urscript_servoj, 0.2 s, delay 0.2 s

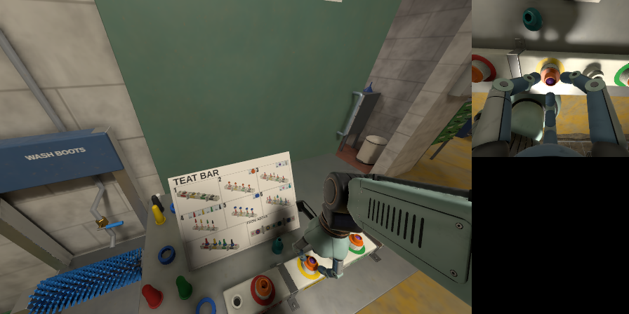R joints 27 -28 141 6 57 87, 179 -88 109, 0 -1 -100, -46 -89 1, 37, tips 0 -26 147, 23 13 147, -23 13 147. Torso joints 127. Base. Camera 71 179 574, 77 -29 -56, -36 -93 0
servoj([0.4764, -0.4949, 2.4638, 0.1043, 0.9900, 1.5260])
rq_move(189)
set_thumb([0.000, -0.026, 0.147])
set_index([0.023, 0.013, 0.147])
set_middle([-0.023, 0.013, 0.147])
set_torso([0.127])
set_base([0.000, 0.000, 0.0000])

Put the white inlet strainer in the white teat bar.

servoj([0.4767, -0.5122, 2.4412, 0.1017, 1.0296, 1.5306])
rq_move(187)
set_index([0.023, 0.014, 0.147])
